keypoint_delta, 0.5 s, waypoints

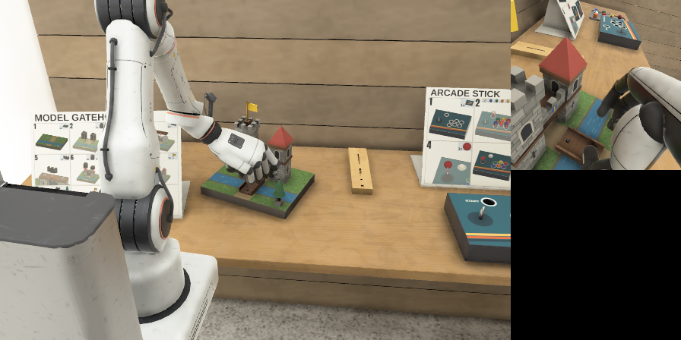R -13 708 1121, 16 93 34, 94 -4 -34, 34, tips 21 28 160, 22 105 162, 9 62 105, -14 57 94, -30 55 84. Base. Camera 794, -1 53 85, 100 1 0

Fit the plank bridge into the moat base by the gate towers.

R524464463468499492466500531t501500500i500500500m500500500r499500499l500501500 B500500500
